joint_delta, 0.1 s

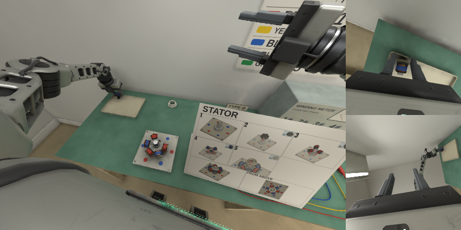R joints 107 59 -104 123 34 8 -25, 436 -24 1219, 34 94 0, 0 0 -100, 50. L joints 75 49 -110 37 -69 47 -1, 553 538 808, 27 7 -96, 25 -97 0, 39. Torso joints 435. Base. Head 18 51. Camera 112 23 1303, 60 19 -78, 31 -95 0

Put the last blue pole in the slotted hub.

L500500500499500500499461 B500500500
